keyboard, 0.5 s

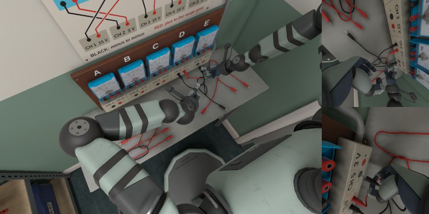R 190 707 479, -94 30 14, 32 93 19, 2, tips 15 28 90, 16 47 92, 6 38 52, -9 36 47. L 143 596 329, 53 6 84, 7 -100 2, 11, tips 14 -23 90, 15 -56 91, 5 -36 63, -9 -34 55. Base. Camera 762, -1 93 38, 100 1 0

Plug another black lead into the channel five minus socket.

R> a3 w6 x2
